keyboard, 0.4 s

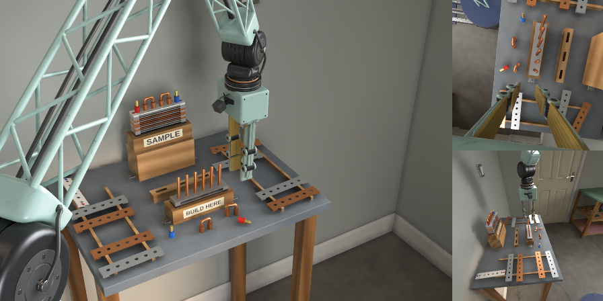R 30 889 1325, -2 100 -2, -50 0 87, 44. Base. Camera 1795, -1 53 85, 100 1 0

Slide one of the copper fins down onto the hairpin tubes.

> d90 f17 s2 q1 l1
